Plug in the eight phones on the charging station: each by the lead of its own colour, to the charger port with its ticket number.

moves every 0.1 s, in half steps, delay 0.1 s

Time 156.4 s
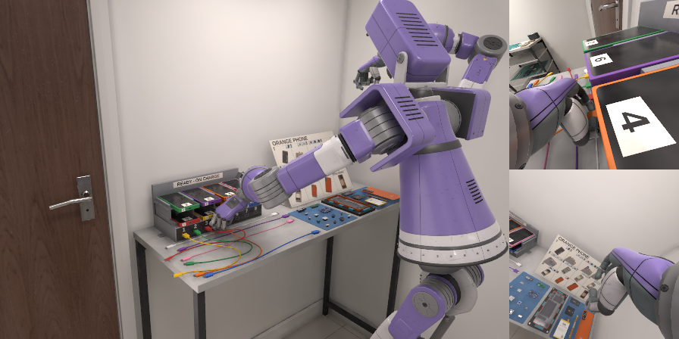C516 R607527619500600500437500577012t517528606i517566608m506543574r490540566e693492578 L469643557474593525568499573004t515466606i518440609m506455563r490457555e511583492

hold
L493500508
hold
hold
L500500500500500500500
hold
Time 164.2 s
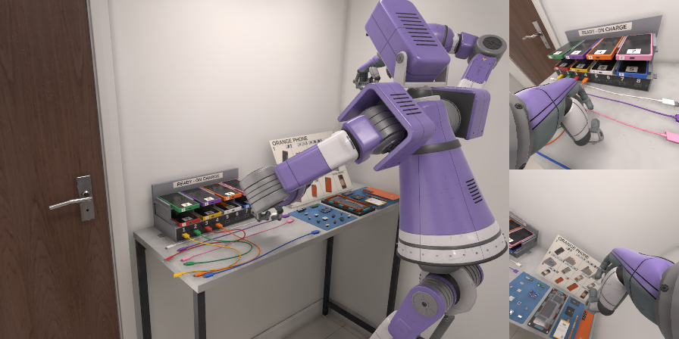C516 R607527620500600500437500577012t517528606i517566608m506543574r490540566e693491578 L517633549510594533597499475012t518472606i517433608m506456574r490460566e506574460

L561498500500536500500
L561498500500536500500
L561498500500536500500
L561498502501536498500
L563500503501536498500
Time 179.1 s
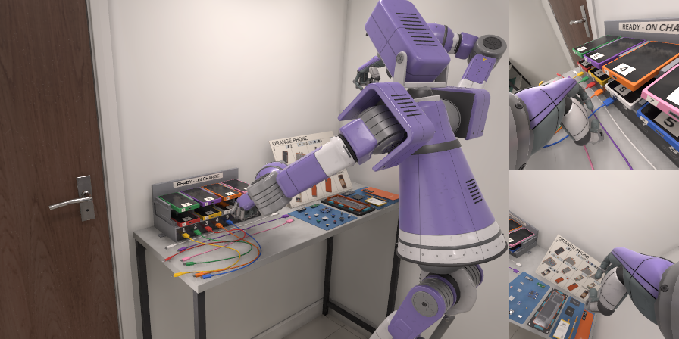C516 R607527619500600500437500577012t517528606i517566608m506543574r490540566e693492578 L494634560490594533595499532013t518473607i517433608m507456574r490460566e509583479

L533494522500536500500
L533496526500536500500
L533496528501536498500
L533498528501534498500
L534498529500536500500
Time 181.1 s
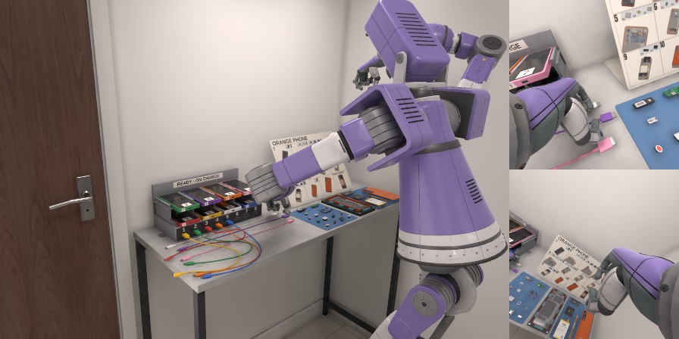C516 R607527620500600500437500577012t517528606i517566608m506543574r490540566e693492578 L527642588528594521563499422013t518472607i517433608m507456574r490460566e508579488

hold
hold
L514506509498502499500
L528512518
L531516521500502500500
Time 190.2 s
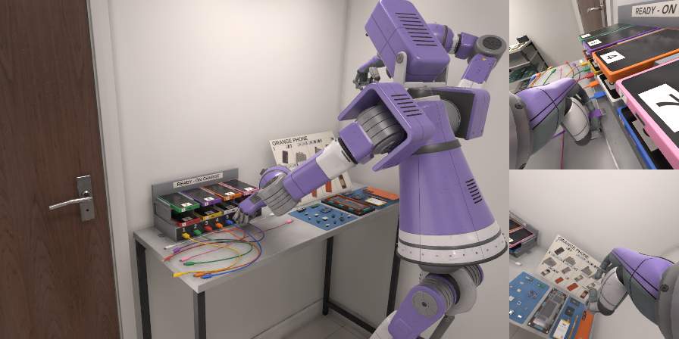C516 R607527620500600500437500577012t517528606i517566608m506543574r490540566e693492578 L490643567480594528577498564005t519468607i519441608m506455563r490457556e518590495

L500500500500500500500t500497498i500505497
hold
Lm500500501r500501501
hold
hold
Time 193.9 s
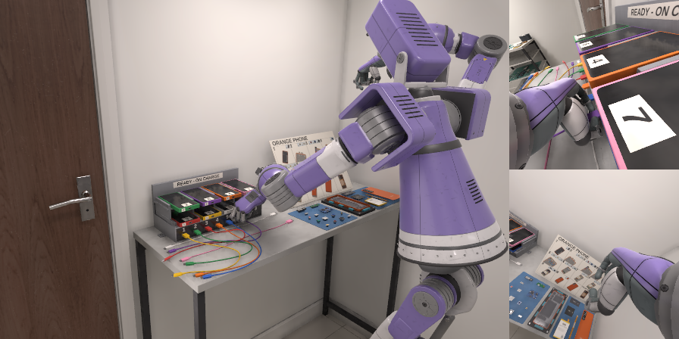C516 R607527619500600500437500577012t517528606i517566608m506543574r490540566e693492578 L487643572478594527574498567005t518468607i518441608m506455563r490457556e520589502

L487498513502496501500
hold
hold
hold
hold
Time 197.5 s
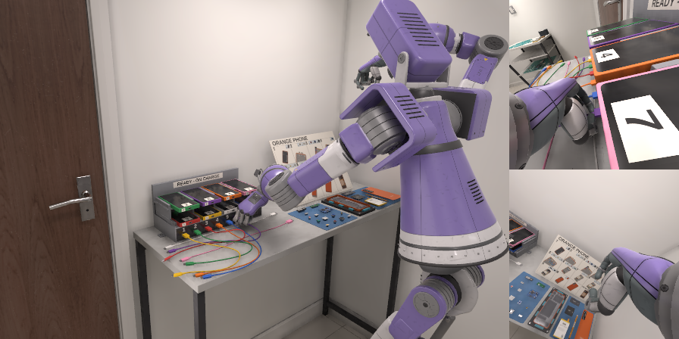C516 R608526619500600500437500577012t517528606i517566608m506543574r490540566e694492578 L488645569475594523563498577000t514460604i519446607m506457567r490460560e522590505

Lm500499499
Lt503502502i500502500m500500501r500499501
L487498514502506501500i500501500m500500502r500500502
L493498508500512500500t503506502i499496500m500501503r500501504
L497498503500518500500t503510503i499491501m500500505r500501505
L501498498500518500500t503511502i499489501m500500505r500501505
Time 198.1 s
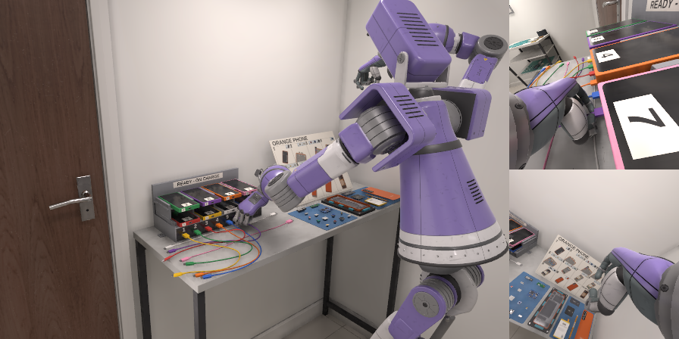C516 R607526619500600500437500577012t517528606i517566608m506543574r490540566e693492578 L489645570476594524567498574000t515463605i519444607m506457569r490459562e521591502

L500500494498514499500t502508501i499490501m500500505
L504502495t500504500i499495500m500500502
Lt500501500i500499500m500500501
L501500498
hold
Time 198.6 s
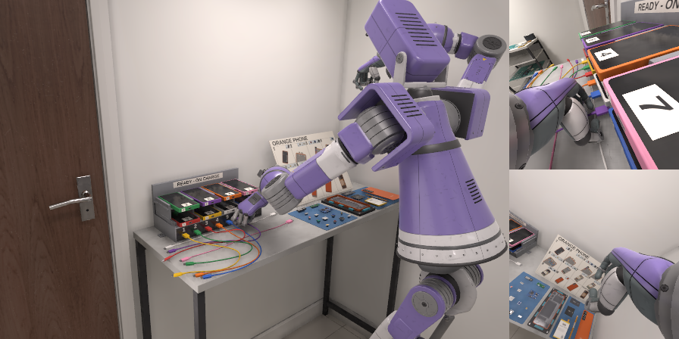C516 R607527620500600500437500577012t517528606i517566608m506543574r490540566e693492578 L489645569478594526573499568012t518472607i517433608m506457574r490460566e520591500

L501490496
L507470492500502500500e486490487
L517460487502510501500e478488471
L527466482500524500500
L532474481500532500500
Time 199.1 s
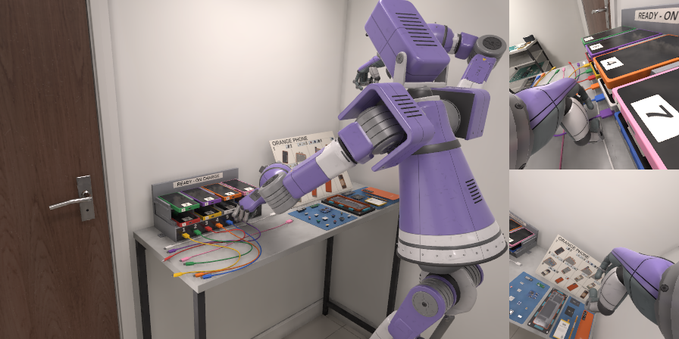C516 R607527620500600500437500577012t517528606i517566608m506543574r490540566e693492578 L492638567479594528577498564012t518472606i518433608m506457574r490460566e516589494

L532482486500534500500
L533486490500536500500
L533490497499536497500
L532492500499536497500
L530494504500536500500
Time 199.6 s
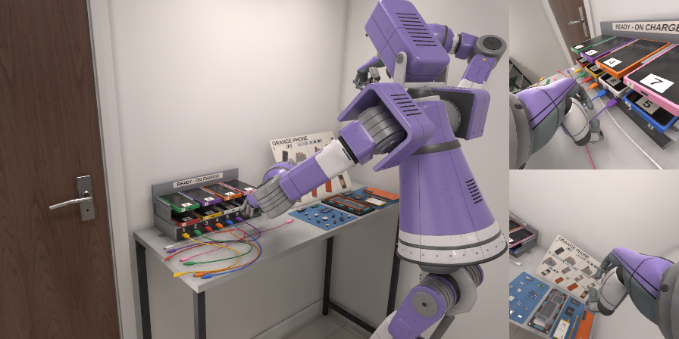C516 R607527620500600500437500577012t517528606i517566608m506543574r490540566e693492578 L501634564490594532594498535012t518472606i518433608m506457574r490460566e512587484

L530494506500536500500e488486479
L531496509500536500500e488484481
L530496510500536500500e489486482
L530498510501534498500e491490482
L530496512501536498500e493488485
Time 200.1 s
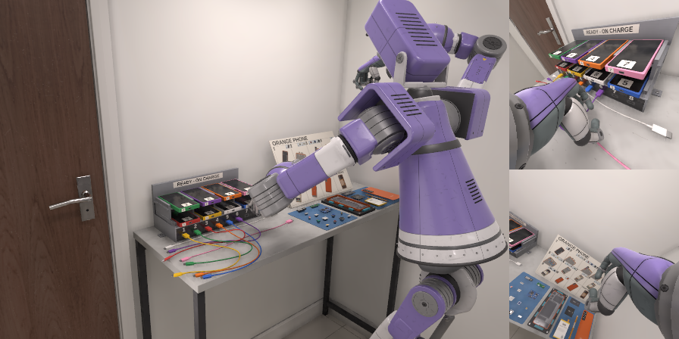C516 R607527620500600500437500577012t517528606i517566608m506543574r490540566e693492578 L510633566501594534600499502012t518472606i518433608m506457574r490460566e510584479

L528496510500536500500e493488485
L530498512502536501500e492488487
L530500512500534500500
L528500512500534500500
L530502512501536498500
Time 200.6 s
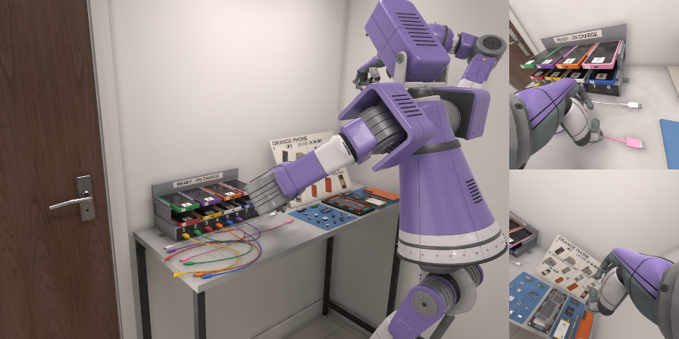C516 R607527619500600500437500577012t517528606i517566608m506543574r490540566e693492578 L519632569512594532595499469012t518472606i518433608m506457574r490460566e508581476

L530508512501536498500
L529512514500536500500
L527520514500534500500
L524532517500532500500
L520540515500528500500
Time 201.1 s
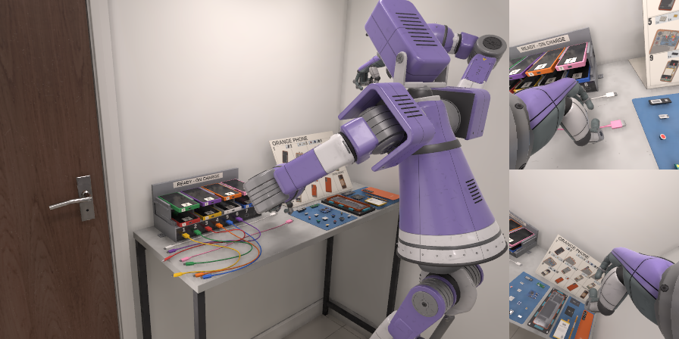C516 R607527619500600500437500577012t517528606i517566608m506543574r490540566e693492578 L527637573522594525578498437012t518472606i518433608m506457574r490460566e508581475

L515536512501520498500e501504509
L509524505501510498500e500500506
L503510503
L499502502500502500500
L500500500
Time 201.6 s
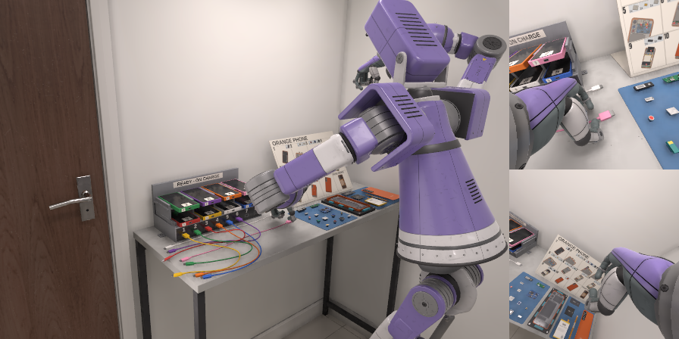C516 R607527619500600500437500577012t517528606i517566608m506543574r490540566e693492578 L530643574525594523571498430012t518472606i518433608m506457574r490460566e508581477

hold
L505504504
L514514515502502501500
L517522519
L513526513
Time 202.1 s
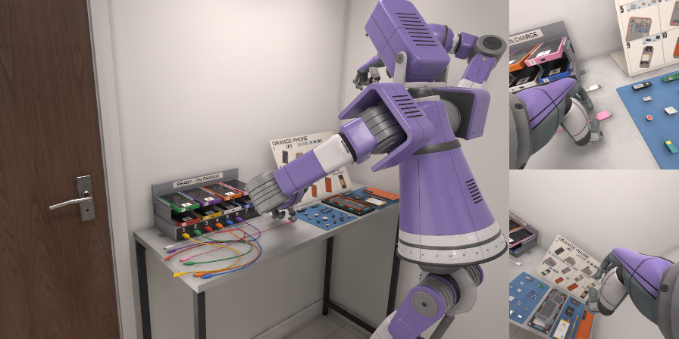C516 R607527619500600500437500577012t517528606i517566608m506543574r490540566e693492578 L532645576526594523570498429012t518472606i518433608m506457574r490460566e509584479

L507520505
L502510501
hold
L500502500
hold
Lt500495500i500505500
hold
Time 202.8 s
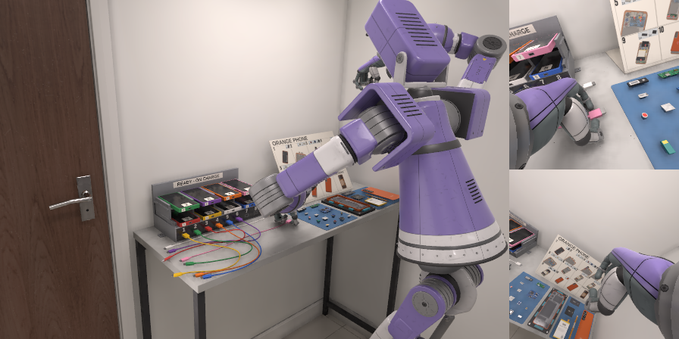C516 R607527619500600500437500577012t517528606i517566608m506543574r490540566e693492578 L533648578525594524570499429012t518472606i518434608m506457574r490460566e511585480

Li500505500
Li501505500
Li501505500
Lt500501499i500501499
Lt500498498i500503498m500500498r500499498
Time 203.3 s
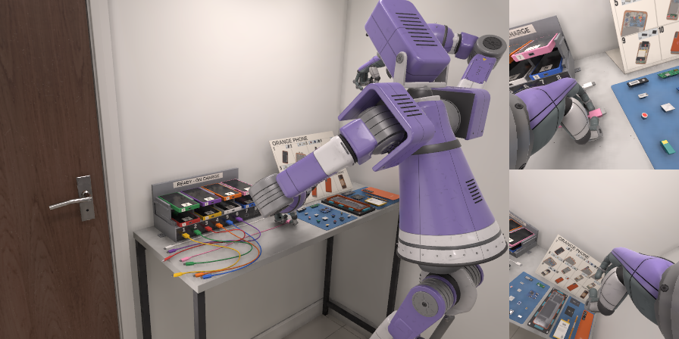C516 R607527619500600500437500577012t517528606i517566608m506543574r490540566e693492578 L533648578525594524570499429005t518468607i518440608m506457574r490460566e511585480

Lt501494496i501505496m500500497r500500497
L500502500t500497498i500503498m500500497r500500497
Lt500498500i501503500m500500497r500500497
Li501504500m500500497r500500497
Lt500497499i501505499m500500497r500500497
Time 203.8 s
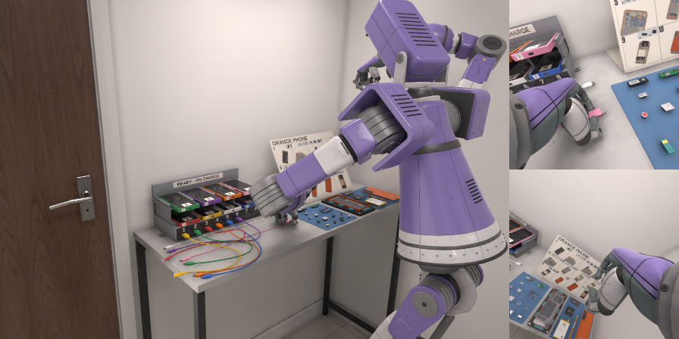C516 R607527619500600500437500577012t517528606i517566608m506543574r490540566e693492578 L533648578525594524570499429004t518467606i519440607m507457569r490460561e511585480

Lt500496498m500500497r500499497
L500494500t500494497i501507497m500500497r500499497
L496474499500494500500t500493496i501508496m500500497
L492458499500484500500t500494497i501507496m500500497r500499498
L488460498500472500500t500497499i501505498m500499498
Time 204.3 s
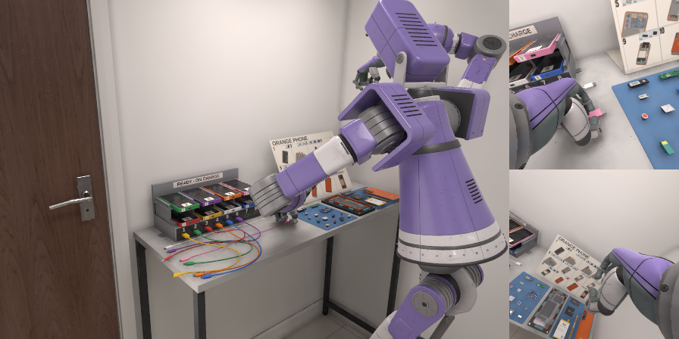C516 R607527620500600500437500577012t517528606i517566608m506543574r490540566e693492578 L532644577524594525573499431004t518467606i518440608m507457565r490459557e510584480

L486466497500466500500i501504498r500499499e502502511
L484468497500464500500e503502516
L482468498500462500500e506504519
L482474496498462499500
L482478496499462502500
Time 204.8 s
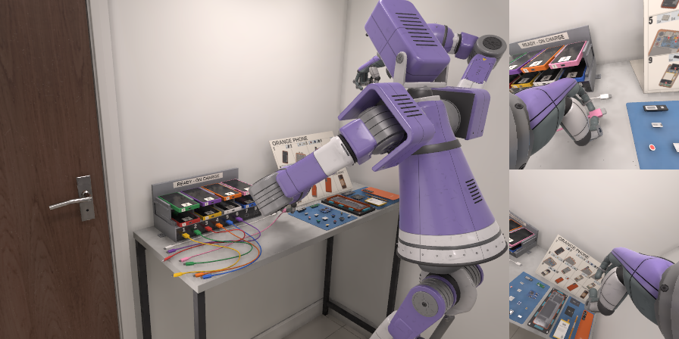C516 R607527619500600500437500577012t517528606i517566608m506543574r490540566e693491578 L527635577516594531591499459004t518467606i519440608m507456563r490457556e511585483

L480482495499462502500
L477486494500462500500i501505497
L474490491500464500500i500504498m500499500
L472496490500464500500e506504519
L470500490498462499500
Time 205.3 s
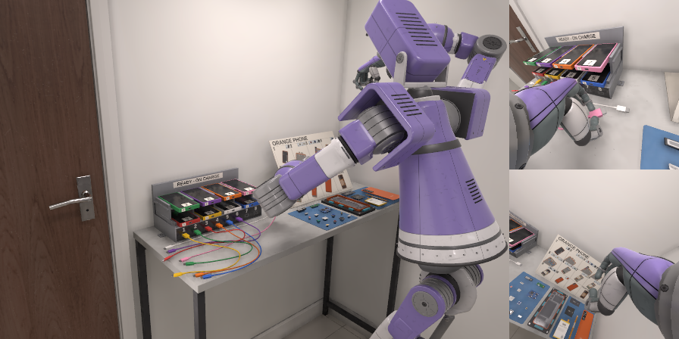C516 R607527620500600500437500577012t517528606i517566608m506543574r490540566e693492578 L521631575504594535600499493004t518467606i518440608m507455563r490457556e514588488

L469502491498464499500
L467506491499464502500
L468510489499464502500
L468512489500462500500
L465514490500462500500
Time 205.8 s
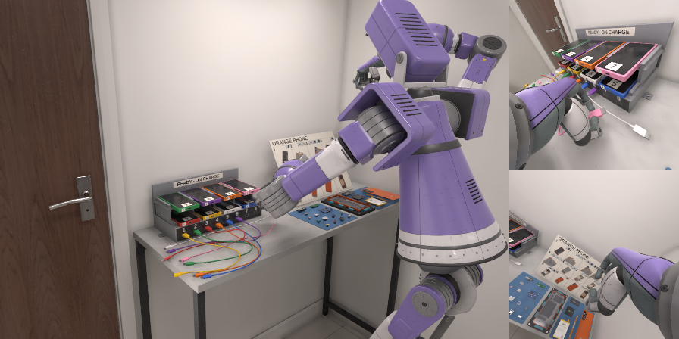C516 R607527619500600500437500577012t517528606i517566608m506543574r490540566e693492578 L511633572491594533595498531005t518467606i518440608m507455563r490457556e517591492

L464518494499464502500e511504523
L464524500500464500500
L465532509500466500500
L472538514500472500500
L479532512499480502500i501505497
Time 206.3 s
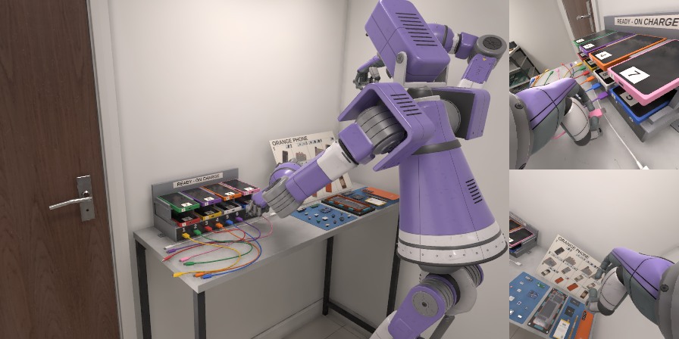C516 R607527620500600500437500577012t517528606i517566608m506543574r490540566e693492578 L501641573481594528581498559005t518467606i518440608m507455563r490457556e522593500

L487522508499486502500t500496498i501506497
L494510504t500497498i501505497
Lt500498499i501504498
hold
hold
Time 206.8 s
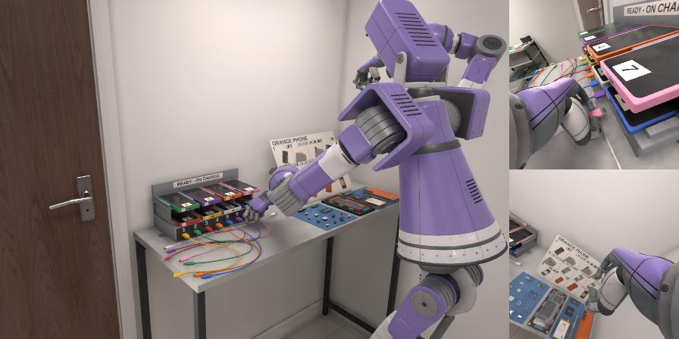C516 R607527619500600500437500577012t517528606i517566608m506543574r490540566e693492578 L499643574479594527577499564005t518467606i518440608m507455563r490457556e524593503

L493502508
L486502516501502498500
L487500514
L492500510500500500500
L495500507499496502500
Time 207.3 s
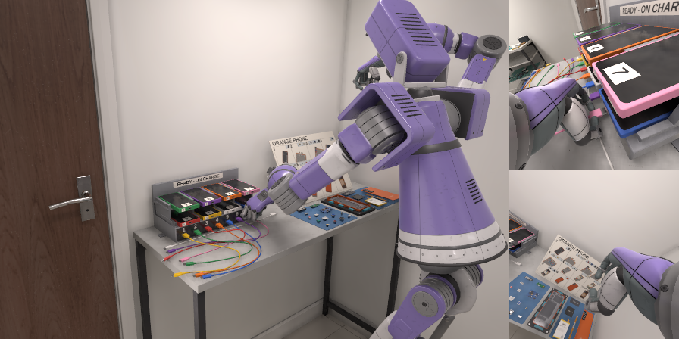C516 R607527620500600500437500577012t517528606i517566608m506543574r490540566e693492578 L497644577480594527577498564005t518467606i518440608m507455563r490457556e525592506

L495500507500494500500
Lt500497499
Lt500496498i501506497
Lt501495498
Li501507496
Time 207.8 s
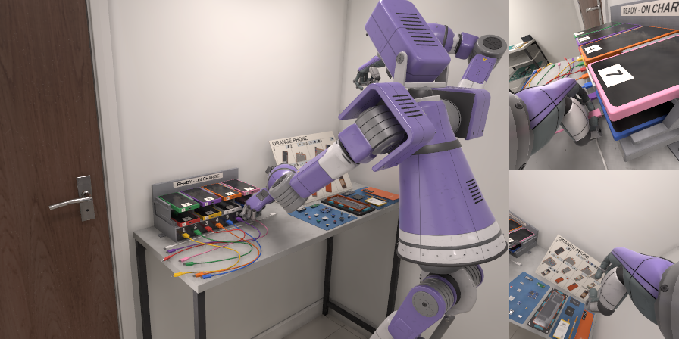C516 R607527619500600500437500577012t517528606i517566608m506543574r490540566e693492578 L496644577479594526575499566005t518467606i518440608m507455563r490457556e525592507

Lt501491496i502510494
Lt502485492i503516490r500500501
L497500503500498500500t503480489i505519487
L496498505500496500500i504519487r500499500
L493498508500496500500t503479488i504520486
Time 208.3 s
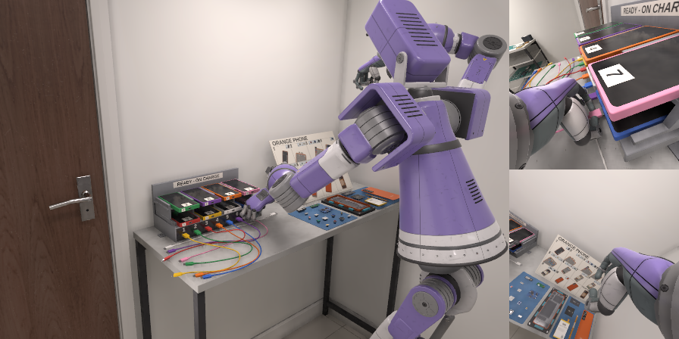C516 R607527619500600500437500577012t517528606i517566608m506543574r490540566e693492578 L497644578478594526574499567004t518467606i518440608m507455563r490457557e526592508

L493500508502494501500t503479488m500500499
L492498510502494501500r500500499
L489498513500494500500
L489500513500494500500
L490500511
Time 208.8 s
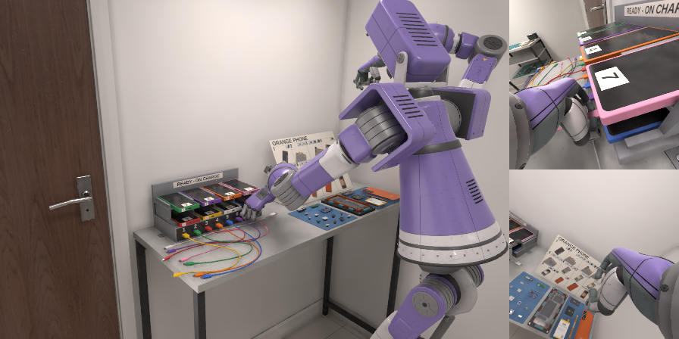C516 R607527619500600500437500577012t517528606i517566608m506543574r490540566e693492578 L495644579477594525571499570004t516467606i518440608m507455563r490457556e527591511

L490498511502496501500
L490498511
hold
hold
hold
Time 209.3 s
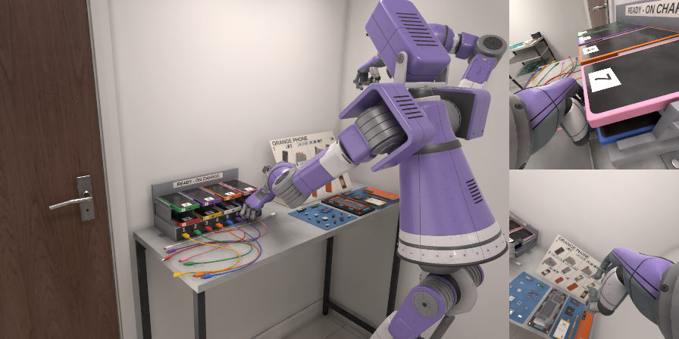C516 R607527619500600500437500577012t517528606i517566608m506543574r490540566e693492578 L495644580476594525569499572004t515467606i518441608m507455563r490457556e528591512

hold
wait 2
L494498504t505484492i503516491
L495498502t502494498i501506498
L496498501500506500500t500501500i499500500
L498500499501512498500t500502500i499499500
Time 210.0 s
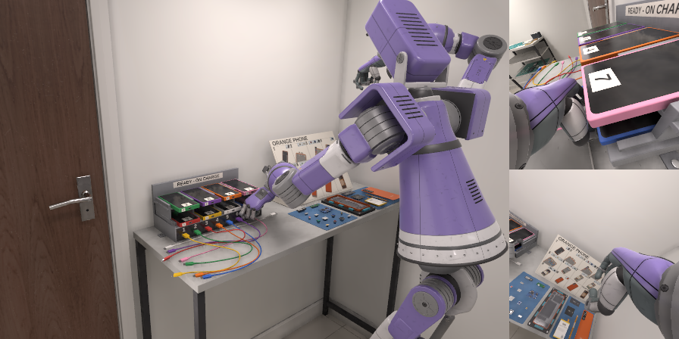C516 R607527619500600500437500577012t517528606i517566608m506543574r490540566e693492578 L495644580476594525570499572004t515467606i519440608m507455563r490457556e527591512

L505502491501514498500t500502500i500498499e482502473
L512504483501514498500t500503500i500498499
L519506475501510498500i500497500
L522506472
L515504482i499497501m500500501r500501501
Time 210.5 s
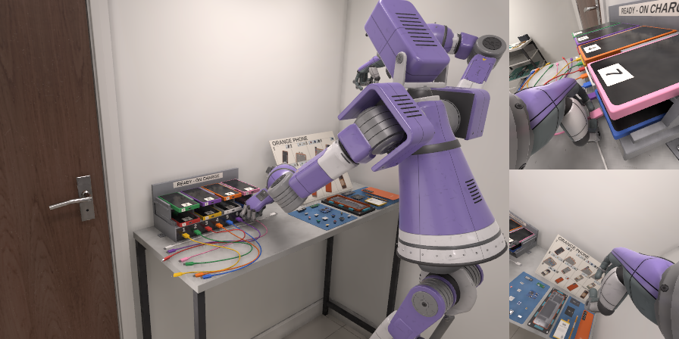C516 R607527619500600500437500577012t517528606i517566608m506543574r490540566e693492578 L498644575480594528577498564010t514471607i518437608m507455563r490457556e524593504

Lt502499500m500501505r500502505
L500500500m500502507r500503506
Lt502499500m500502508r500502506
Lt502497500i501503500m500500507r500501506
Lt501495500i501505500
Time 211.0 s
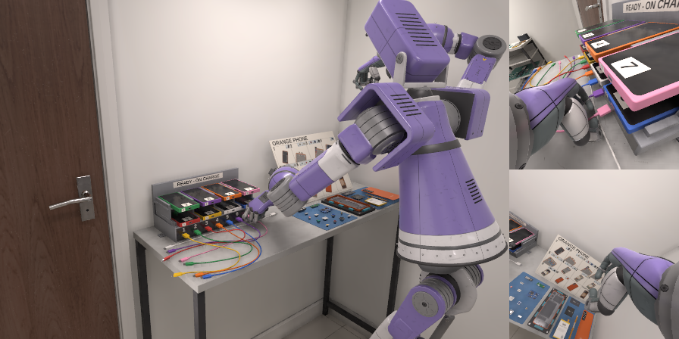C516 R607527620500600500437500577012t517528606i517566608m506543574r490540566e693492578 L499645574480594528577497564009t516470607i517436608m507457571r490460562e524593503

L499500502i501506500
L497500503i500505500
hold
Lt500499500
L499500504t500498500
